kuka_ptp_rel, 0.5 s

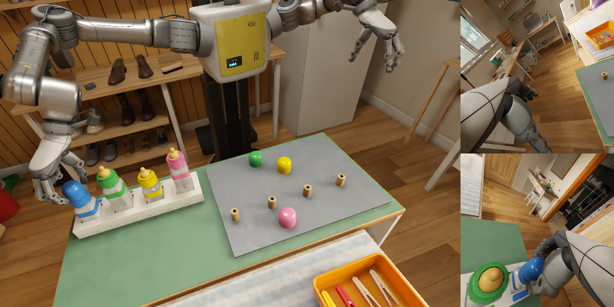R joints 103 113 -115 93 -106 56 -122, 487 -685 985, 0 0 -100, 63 -78 0, 49, tips 13 18 134, 26 84 136, 7 84 136, -11 44 71. L joints 80 77 -57 143 72 -98 98, 530 241 1096, 0 0 -100, -96 -29 0, 104, tips 9 10 133, 25 -112 135, 7 -113 135, -11 -113 131. Torso joints 665. Base. Camera 1024 -445 1413, -70 26 -66, 42 90 -9

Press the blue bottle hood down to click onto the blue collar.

R: PTP_REL {A1 -0.03, A2 0.05, A3 -0.02, A4 0.04, A5 -0.02, A6 -0.05, A7 0.01}
R: GRIP(35.2)
R: SET_thumb({thumb_x 1.1, thumb_y 7.1, thumb_z 0.0})
R: SET_index({index_x 0.0, index_y -8.4, index_z 0.0})
R: SET_middle({middle_x 0.0, middle_y -7.6, middle_z 0.0})
